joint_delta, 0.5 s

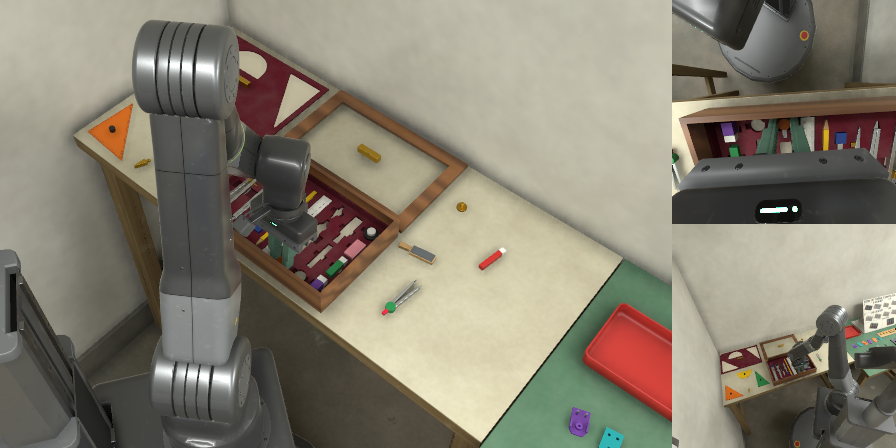R joints -68 29 115 5 42 -151, 220 266 25, -9 -8 -99, -59 81 -1, 17. Torso joints 370. Base. Camera 109 -518 1148, 16 59 -79, 97 -25 0

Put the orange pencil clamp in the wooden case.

R503489498499513500504 B500500500
